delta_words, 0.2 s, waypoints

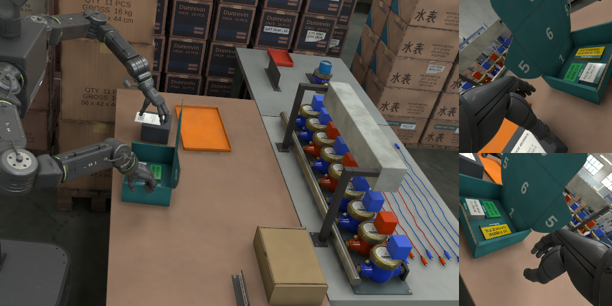R -98 1076 1342, -3 100 7, 87 -1 49, 30, tips 12 18 104, 17 61 105, 3 61 105, -10 61 103, -24 63 92. L -110 1075 1770, -2 100 -8, -91 2 42, 81, tips 13 10 103, 18 -87 105, 3 -89 105, -10 -90 101, -23 -83 88. Base. Camera 2053, 10 55 83, 98 -18 0

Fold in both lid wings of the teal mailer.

R right 26 up 36 away 2 tipaway 14 cw 10 tipleft 4 close 1t500499500i500501501m500500500r500500500l500500500 L right 28 up 40 near 4 tipnear 16 ccw 10 tipleft 3 close 18t500487501i500509501m500512500r500511501l500512503 B500500500
